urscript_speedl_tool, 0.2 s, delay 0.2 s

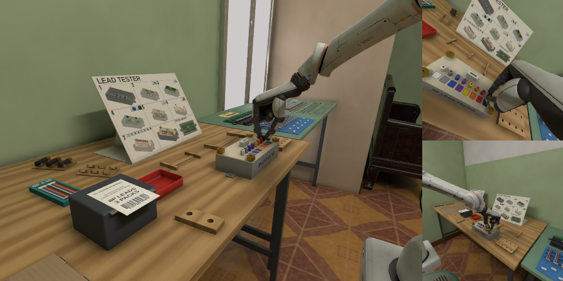R 188 235 813, -6 100 3, -83 -7 56, 0, tips 23 52 176, 24 80 178, 9 64 89, -15 61 79, -31 59 72. Base. Camera 317, 1 31 95, 100 -2 0

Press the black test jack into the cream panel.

speedl(in_tool([0.000, -0.001, 0.005, 0.00, 0.00, 0.00]), a=5)
rq_move(255)
set_thumb([0.005, 0.009, -0.007])
set_index([0.001, -0.014, -0.007])
set_middle([0.000, 0.000, 0.000])
set_ring([0.000, 0.000, 0.000])
set_little([0.000, 0.000, 0.000])
set_base([0.000, 0.000, 0.00])
